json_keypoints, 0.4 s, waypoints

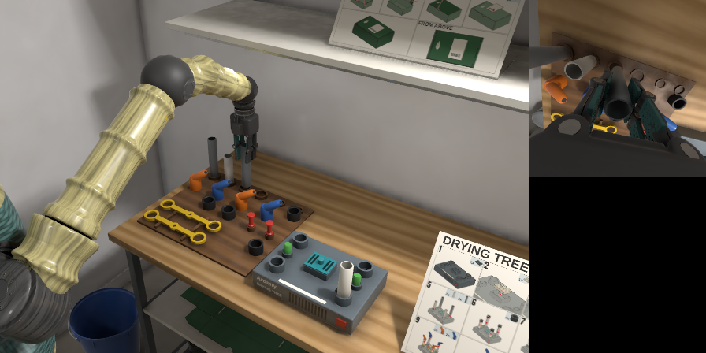R 949 -69 156, 0 -1 -100, 0 -100 1, 28. Camera -209 -933 988, 70 47 -54, 56 -83 0
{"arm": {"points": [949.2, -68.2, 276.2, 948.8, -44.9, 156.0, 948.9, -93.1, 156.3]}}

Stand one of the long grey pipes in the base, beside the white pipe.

{"arm": {"points": [930.8, -207.9, 320.8, 930.7, -189.8, 200.7, 930.8, -227.1, 200.9]}}
